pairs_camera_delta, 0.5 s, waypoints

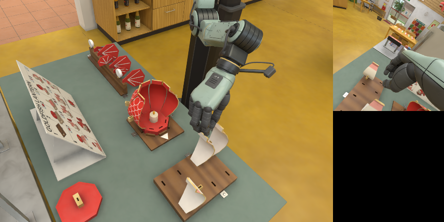R 122 44 674, -2 78 63, -75 41 -53, 15, tips 19 39 149, 30 74 150, 8 73 150, -13 49 79. Base. Camera 1584, 6 -68 -73

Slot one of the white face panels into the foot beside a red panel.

position x=-40 y=+118 z=-46 rotation rx=-9.0 ry=+7.6 rz=-3.7 thumb thumb_x=+0 thumb_y=+0 thumb_z=+0 index index_x=+1 index_y=+0 index_z=+0 ring ring_x=+0 ring_y=+0 ring_z=-1 | base forward=+0 left=+0 turn_left=+0.0
